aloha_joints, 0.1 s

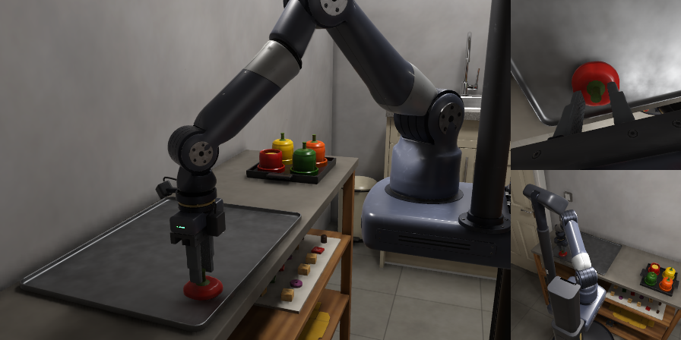R joints -50 55 73 0 52 50, 398 404 50, 0 -1 -100, 1 -100 1, 32. Torso joints 580. Base. Camera -5 1082 461, 38 -88 -28, -92 -39 -3
[-0.874, 0.967, 1.276, -0.004, 0.905, 0.867, 0.30, 0.580, 0.000, 0.000, 0.000]

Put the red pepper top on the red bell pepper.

[-0.875, 0.967, 1.276, -0.005, 0.906, 0.868, 0.09, 0.580, 0.000, 0.000, 0.000]
